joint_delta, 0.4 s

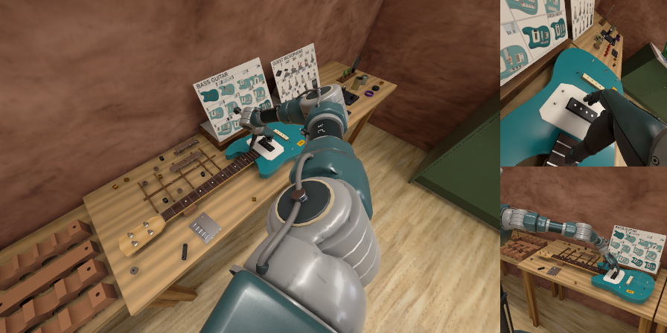R joints 51 74 -86 67 59 -63 116, 404 -642 101, 6 9 -99, -28 -95 -10, 96, tips 15 -12 123, 23 106 124, 6 106 126, -10 40 66, -22 39 59. Torso joints 855. Base. Head -57 53. Camera 93 -70 768, 33 -51 -80, -84 -54 0

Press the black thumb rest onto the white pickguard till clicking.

R488548494664411510513473t500519501i500482501m500485499r500500500l500500500 B500500500 E500500
